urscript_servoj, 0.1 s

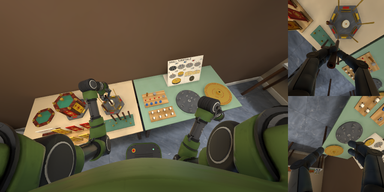R joints 28 -15 139 -47 -106 -85, 314 -453 1160, 30 -30 -91, 70 71 0, 61, tips 0 -40 145, 12 38 147, -12 38 147. L joints 12 5 115 25 -92 142, 507 266 1117, -4 3 -100, 83 -55 -5, 3, tips 0 10 145, 12 -6 146, -12 -14 147. Torso joints 834. Base. Head -3 60. Camera 99 -4 1823, 50 -3 -87, -5 -100 0
servoj([0.4930, -0.2677, 2.4256, -0.8269, -1.8489, -1.4912]) # right
rq_move(131) # right
set_thumb([0.000, -0.040, 0.145]) # right
set_index([0.012, 0.038, 0.147]) # right
set_middle([-0.012, 0.038, 0.147]) # right
servoj([0.2033, 0.0820, 2.0138, 0.4391, -1.6006, 2.4818]) # left
rq_move(248) # left
set_thumb([0.000, 0.010, 0.145]) # left
set_index([0.012, -0.006, 0.146]) # left
set_middle([-0.012, -0.014, 0.147]) # left
set_torso([0.834])
set_base([0.000, 0.000, 0.0000])
set_head([-0.0540, 1.0490])

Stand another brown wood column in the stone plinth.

set_index([0.012, 0.039, 0.147]) # right
set_middle([-0.012, 0.039, 0.147]) # right
servoj([0.1970, 0.0754, 1.9914, 0.4360, -1.5717, 2.4745]) # left
rq_move(255) # left
set_thumb([0.000, 0.005, 0.143]) # left
set_middle([-0.012, -0.006, 0.144]) # left
set_base([0.000, 0.000, -0.0004])
